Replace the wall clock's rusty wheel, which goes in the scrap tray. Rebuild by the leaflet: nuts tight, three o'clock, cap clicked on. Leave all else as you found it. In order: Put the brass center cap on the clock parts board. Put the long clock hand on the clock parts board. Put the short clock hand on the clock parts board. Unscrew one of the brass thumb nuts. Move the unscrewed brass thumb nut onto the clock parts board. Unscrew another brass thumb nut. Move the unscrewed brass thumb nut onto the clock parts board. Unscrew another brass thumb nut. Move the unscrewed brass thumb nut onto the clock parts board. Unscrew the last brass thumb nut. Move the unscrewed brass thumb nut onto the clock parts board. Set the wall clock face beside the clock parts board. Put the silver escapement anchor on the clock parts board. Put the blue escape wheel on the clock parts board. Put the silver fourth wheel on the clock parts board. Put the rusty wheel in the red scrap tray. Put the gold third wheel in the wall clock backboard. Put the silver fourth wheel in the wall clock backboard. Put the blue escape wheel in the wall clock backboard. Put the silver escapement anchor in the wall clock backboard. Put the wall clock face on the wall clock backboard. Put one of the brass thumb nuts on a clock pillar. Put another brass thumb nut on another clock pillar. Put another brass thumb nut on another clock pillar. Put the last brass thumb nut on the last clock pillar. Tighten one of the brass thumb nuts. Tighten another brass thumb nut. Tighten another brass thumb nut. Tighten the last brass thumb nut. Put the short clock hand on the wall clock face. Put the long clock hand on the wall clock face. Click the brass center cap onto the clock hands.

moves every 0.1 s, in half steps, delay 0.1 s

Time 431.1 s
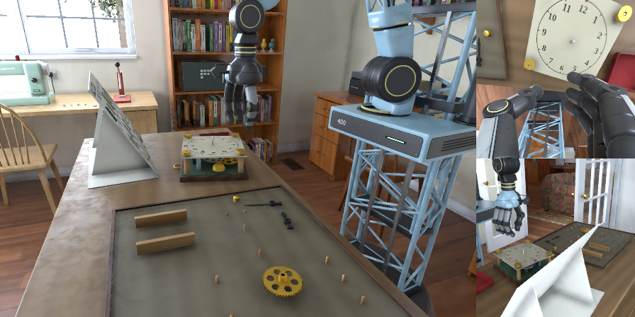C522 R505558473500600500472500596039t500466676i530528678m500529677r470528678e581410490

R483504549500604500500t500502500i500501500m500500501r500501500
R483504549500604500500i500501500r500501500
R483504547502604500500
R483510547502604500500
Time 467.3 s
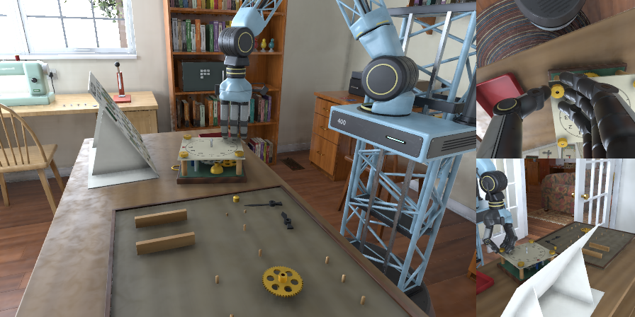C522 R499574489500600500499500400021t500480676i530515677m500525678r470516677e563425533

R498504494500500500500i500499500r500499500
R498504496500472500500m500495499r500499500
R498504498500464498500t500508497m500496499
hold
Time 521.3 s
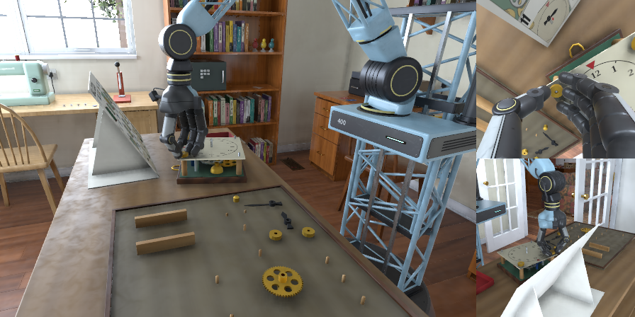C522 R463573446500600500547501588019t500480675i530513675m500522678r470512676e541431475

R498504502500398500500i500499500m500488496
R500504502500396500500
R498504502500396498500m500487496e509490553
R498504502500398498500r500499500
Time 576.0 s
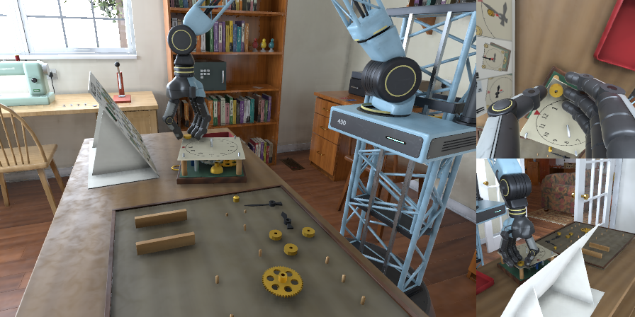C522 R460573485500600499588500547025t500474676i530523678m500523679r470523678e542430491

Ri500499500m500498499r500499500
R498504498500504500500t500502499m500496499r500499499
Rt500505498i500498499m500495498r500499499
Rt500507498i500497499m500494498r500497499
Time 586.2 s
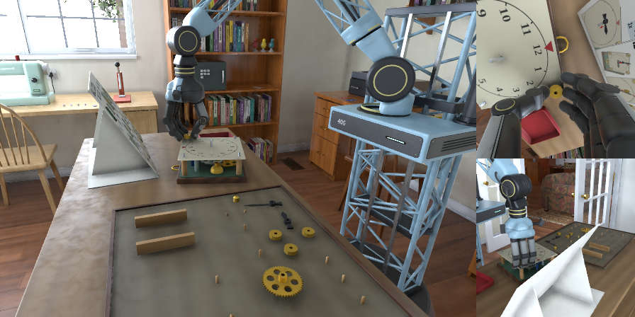C522 R460574485499600500400499508020t500478676i530516677m500522678r470518677e540436521

R494504500500396500500
R494506500500396498500e517510557
R494504500500394498500
R494506500500396500500e517516561
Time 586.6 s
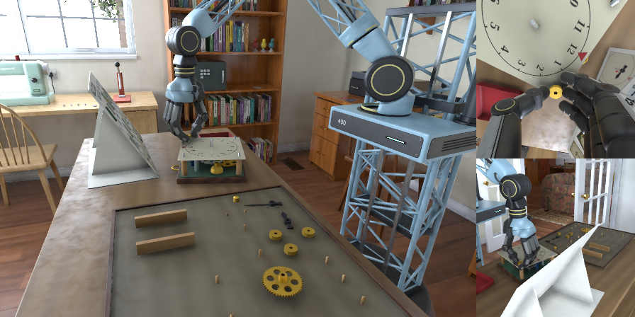C522 R460574485500600501420500439020t500477676i530516677m500521678r470518677e538440531

R496504498500398500500
R496504498500400500500
R496506498500400500500e515520557
R496506498500400500500
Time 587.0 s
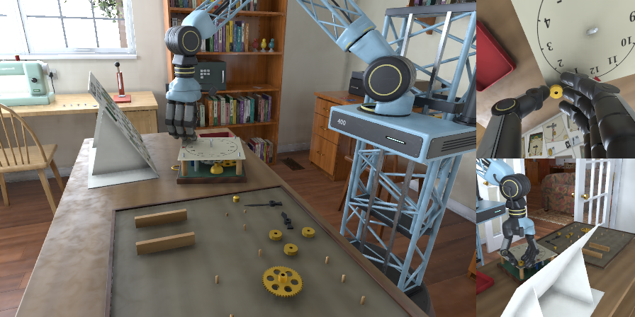C522 R460574485499600500480500402020t500478676i530516677m500522678r470518677e537447541

R496506498500400498500
R496504496500400498500e513526553
R496504496500400500500
R496506498500402500500
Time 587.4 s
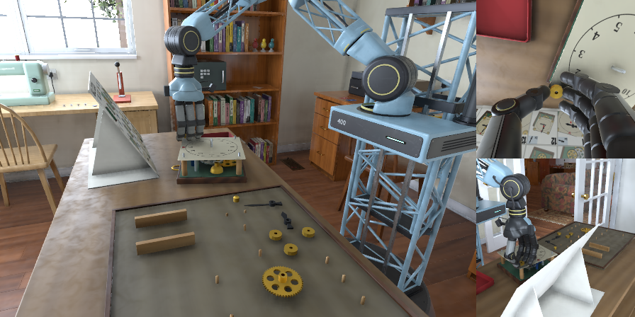C522 R460574485500600500548500412020t500478675i530516677m500522678r470518677e535455550

R498506496500410500500e513524545
R498504498500424500500
R498504498500444500500
R498506496500470500500
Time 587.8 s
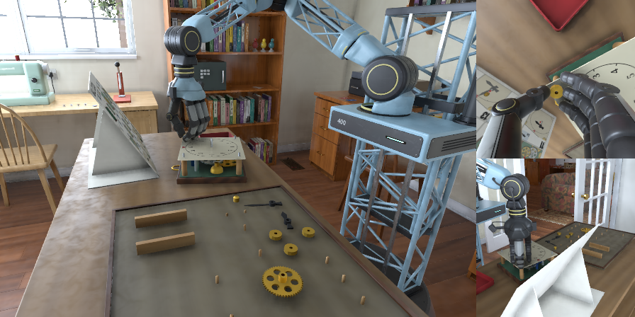C522 R459574485499600500591500458020t500479675i530516677m500523678r470518677e534463558

hold
R498504498
hold
R498504498500500500500m500492498r500499500
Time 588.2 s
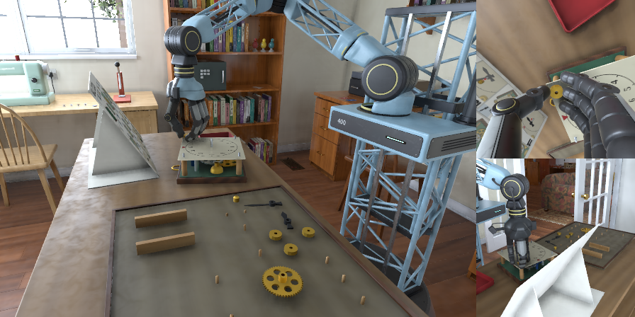C522 R459574485499600500595501470020t500479675i530516677m500523678r470518677e534464559

R498498498t500507498i500499500m500491498r500498500
R498492498
R498484498
R498480498m500490497e529480514
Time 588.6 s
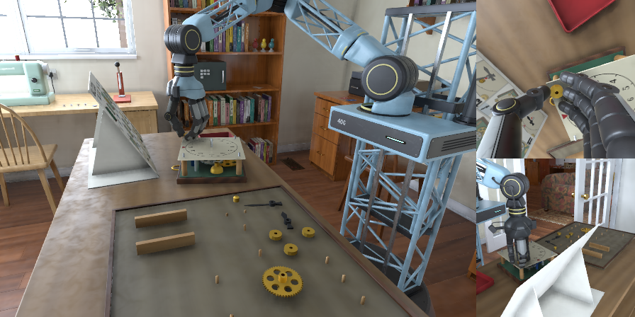C522 R460572485499600500596501471020t500479675i530515677m500523679r470516677e534463559

R498478500
R498480502
R496486500
hold
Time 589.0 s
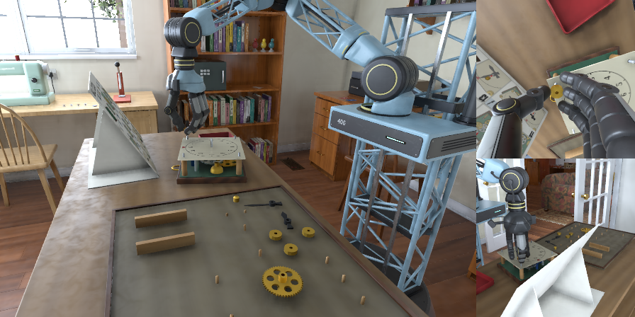C522 R460567485499600500596501470020t500479675i530515677m500523679r470516677e536462559

hold
hold
hold
R500488494500502498500
R507474484500504498500
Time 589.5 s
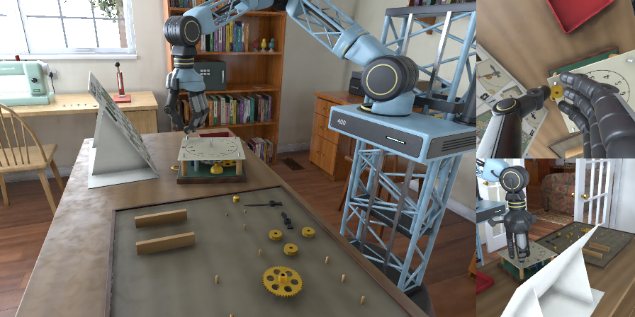C522 R460567485499600500595501470020t500479675i530515677m500523679r470516677e536462559

R521472455500510500500
R536486428500518500500e521454475
R545498406500524500500e514454465
R550502399498524498500
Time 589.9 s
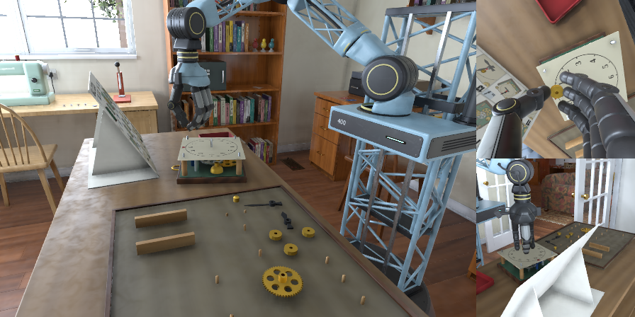C522 R465562475500600500592500462020t500479675i530515677m500523679r470516677e537457554

R550502399498524498500
R550502399498524498500
R552504399498526500500e513458451
R552502399496526500500m500489496
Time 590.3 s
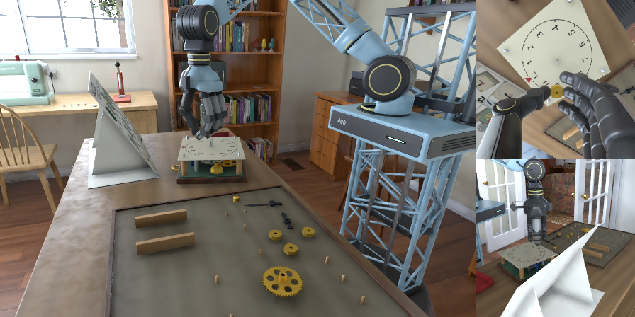C522 R476562455500600500584500446020t500479675i530515677m500523679r470516677e534450542

R552502399496524498500
R550502399498524498500
R550504399498524498500e511462439
R550502399498526500500e511466441
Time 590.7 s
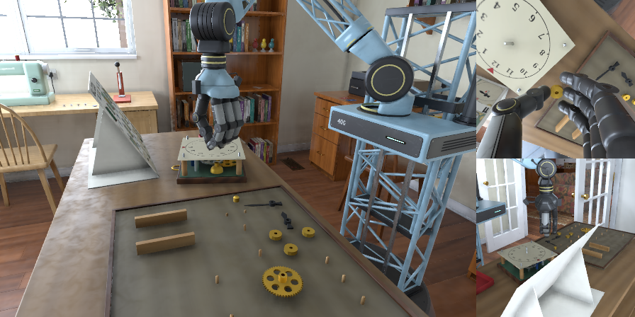C522 R487563435500600499573499432020t500479675i530515677m500523679r470516677e532445528

R550500401498526500500
R552502399498524498500
R552504399496524498500
R550502399496524498500e516472435
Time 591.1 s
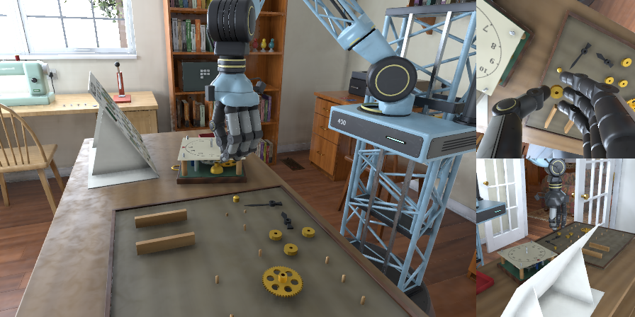C522 R498563415500600498560498420020t500479675i530515677m500523679r470516677e530442513

R550502399498524498500e516476433
R550502397498524498500e518478431
R550502399498526498500e522478429
R552500401496526500500e524478429
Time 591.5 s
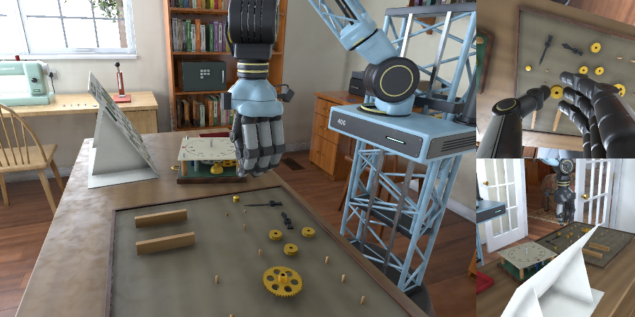C522 R508563394501600496545497411020t500479675i530515677m500523679r470516677e529441496

R552502399496524500500e524480429
R552504399498524498500e524484427
R550502399498524498500e526486425
R550502399498526498500e528488427
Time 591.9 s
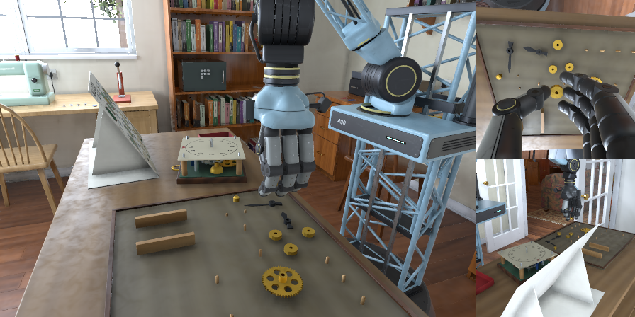C522 R521563372501600495527495404020t500479675i530515677m500523679r470516677e530441474

R552502399496524498500e528490427
R552506399498524498500e528494427
R550514401498524500500e528498425
R547528405498524500500
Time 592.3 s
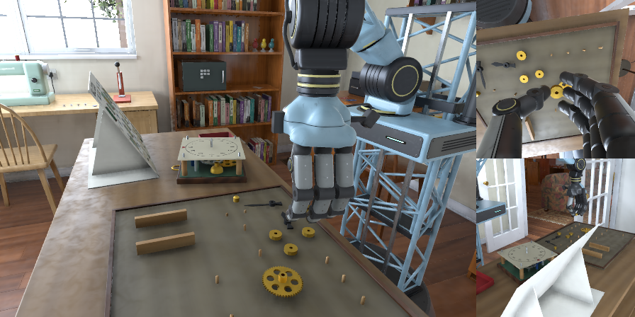C522 R530563354501600495512494401020t500479675i530515677m500523679r470516677e532443461

R541554418498520500500
R532580436498516498500
R518596461
R507596482496504500500e498524468
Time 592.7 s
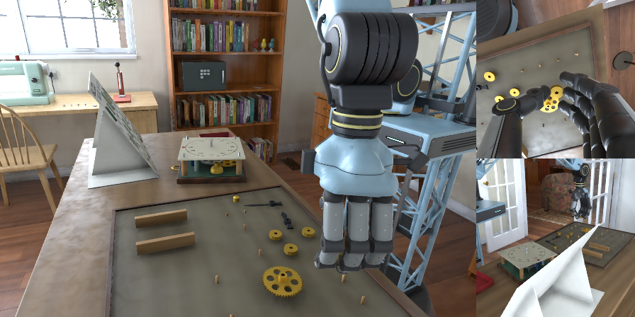C522 R538575339501600494498494400020t500479675i530515677m500523679r470516677e533450444

R500578496e497514484
R496558500e500504492
R498538500e508494496
R498528500t500505499i500499500m500491497e510490499
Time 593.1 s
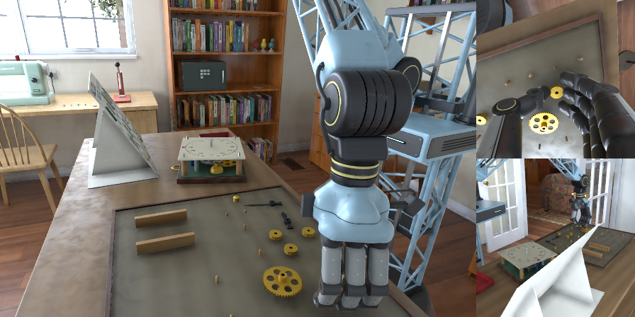C522 R539589338501600493497493400020t500479675i530515677m500523679r470516677e530457437

R498516500t500502500i500499500m500497499e512486503
R496508500t500499500i500501500m500501500
R496508500500500500500r500501500
Rt500498500i500502500r500502500
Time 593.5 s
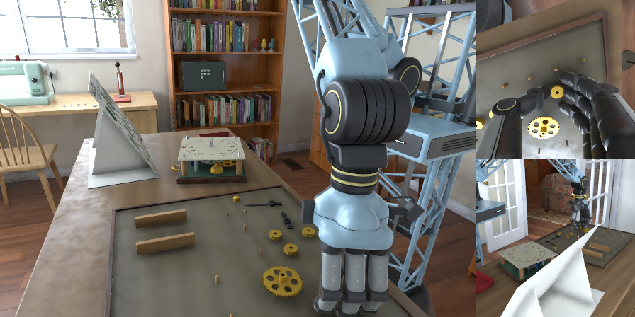C522 R539590338501600493497493400022t500479675i530515677m500525679r470516677e530458436

Rt500497500i500502500m500500499
Rt500495501i500504500m500502500r500504500
Rt500490501i500509500m500506499r500508500
Rt500487501i500510501m500507499r500509501
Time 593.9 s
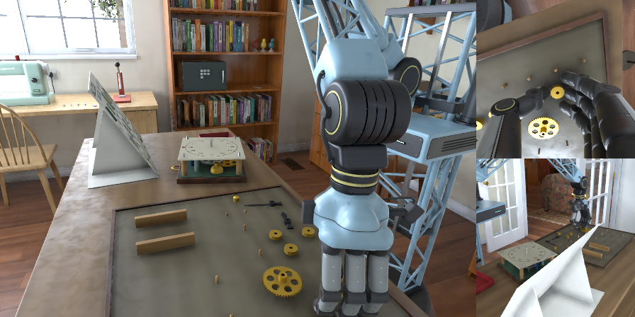C522 R539590338501600493497493400024t500479674i530518677m500526679r470519677e530458436

Rt500486501i500509501m500503499r500508501
Rt500487502m500499500
Rt500489502
Rt500491502
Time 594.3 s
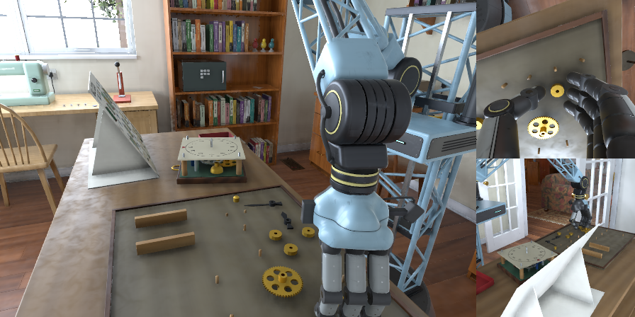C522 R539590337501600493497493400037t500469675i530528678m500530678r470527678e530458436

Rt500492502
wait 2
R498494502t500494502
R498478502
R496450502t500500501
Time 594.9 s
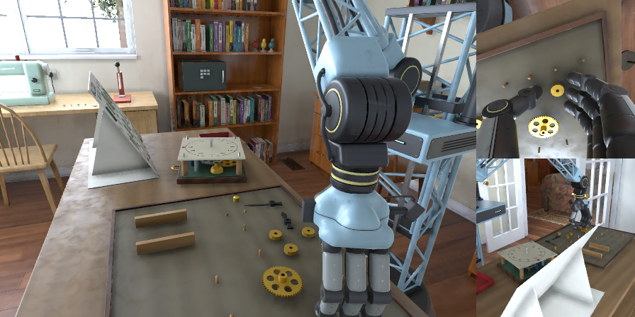C522 R539589338501600493497493400042t500463676i530528678m500529678r470528678e530458436

R494428504t500505500
R491414512502500500500t500507499e527438548
R486414527504500500500e527438554
R475426547506500500500e527440562
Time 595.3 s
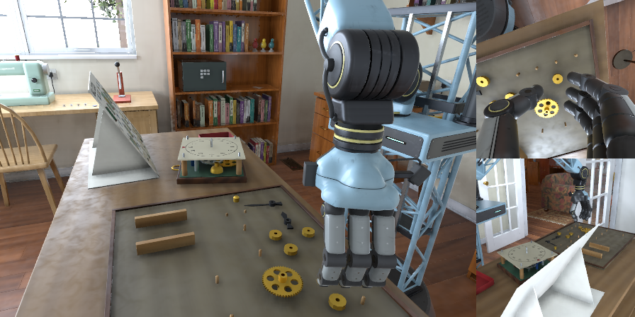C522 R538574340500600493497493400038t500467676i530528678m500529678r470528678e533451442

R469444560508500500500
R468468564508500500500
R473486557508500498500
R480496539506500498500
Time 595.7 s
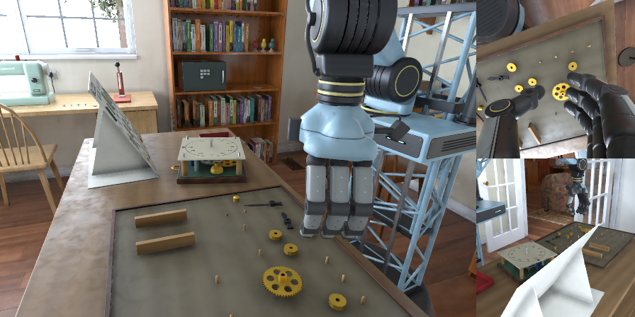C522 R533564352499600497497497400036t500469676i530528678m500529678r470528678e535443453

R485500521
R494502508504500500500
hold
hold
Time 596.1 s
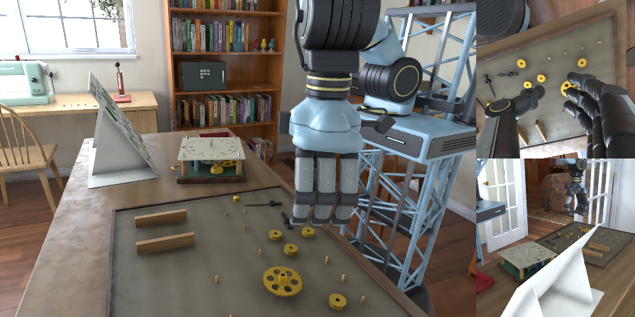C522 R531563356500600500497500400036t500469676i530528678m500529678r470528678e536442456

hold
R498504500t500499500i500501500r500501500
Rt500487503i500514503m500513502r500514503
Rt500455502i500541502m500541502r500541502
Rt500429491i500572491m500572491r500572491
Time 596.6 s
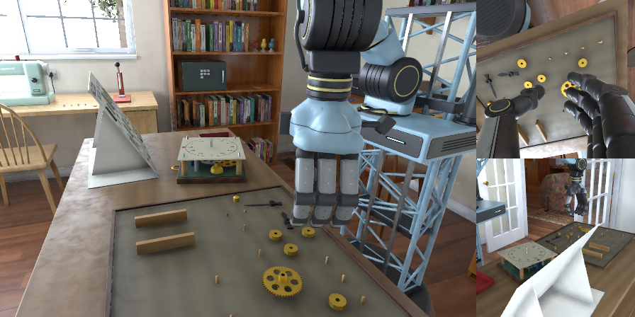C522 R531563356499600500497500400040t500467676i530531679m500531679r470531679e536442456

Rt500429481i500568485m500568485r500568485
Rt500447478i500543485m500543485r500544485
Rt500470483i500527485m500527485r500528485
Rt500485490
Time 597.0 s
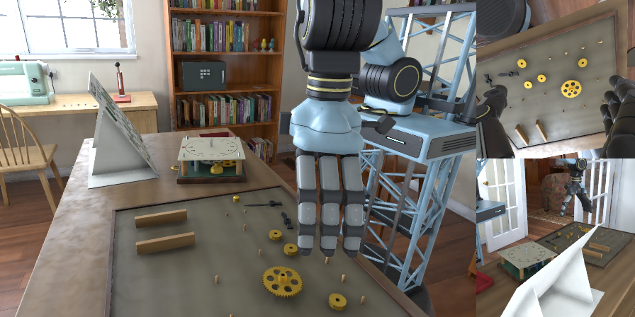C522 R531563356499600500497500400152t500395666i530604669m500604669r470604669e536442456

hold
hold
Rt500498497
R496500500t500502501i500498501m500499500r500498500
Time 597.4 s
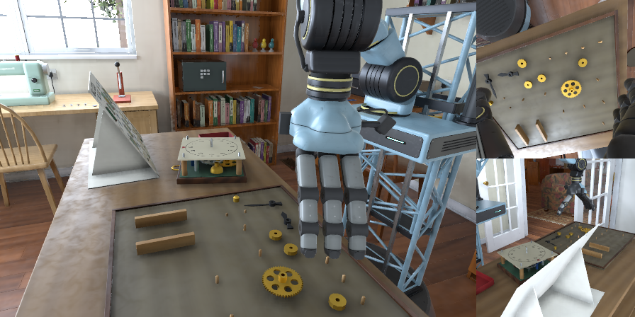C522 R531563356499600500497500400152t500381657i530618660m500618660r470619660e536442456

R496486504t500504503i500499500m500499500r500499500
R491474516t500506505i500498501m500499501r500498501
R477474545498498500500t500501501i500499501m500499501r500498501e523460559
R462486576t500501500i500498501m500498501e519458581
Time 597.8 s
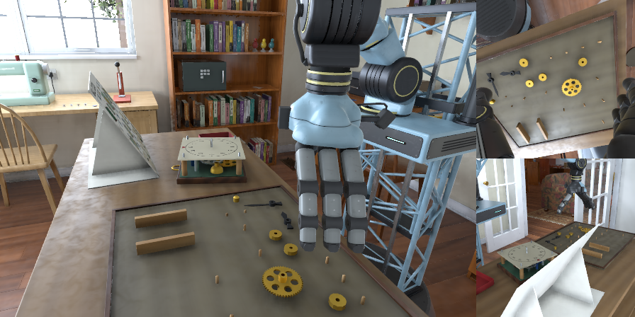C522 R530560357499600500497500400152t500384659i530616662m500616661r470617661e537440458

R452498597t500498499i500499500m500498501
R452500601500498498500
R452504601500496498500
R450502603e531462590
